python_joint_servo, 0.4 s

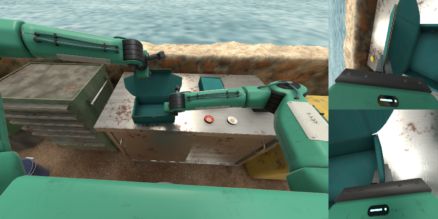R joints 85 25 -101 112 48 -78 91, 578 -26 923, 53 4 -85, 8 -100 0, 9. L joints 119 35 -114 112 64 -61 0, 660 112 1131, 70 -9 -71, -72 -6 -69, 2. Torso joints 650. Base. Head 3 49. Camera 133 4 1438, 66 3 -75, 5 -100 0
right.servo_j([1.477, 0.429, -1.763, 1.961, 0.833, -1.367, 1.582])
right.gripper.move(0.009)
left.servo_j([2.070, 0.609, -1.983, 1.961, 1.112, -1.064, -0.008])
left.gripper.move(0.002)
torso.move(0.650)
base.move(0.000, 0.000, 0.000)
head.move(0.051, 0.851)

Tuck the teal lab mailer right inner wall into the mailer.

right.servo_j([1.471, 0.427, -1.772, 1.963, 0.795, -1.370, 1.602])
right.gripper.move(0.034)
left.servo_j([2.097, 0.619, -1.992, 2.044, 1.055, -1.097, 0.074])
left.gripper.move(0.036)
torso.move(0.649)
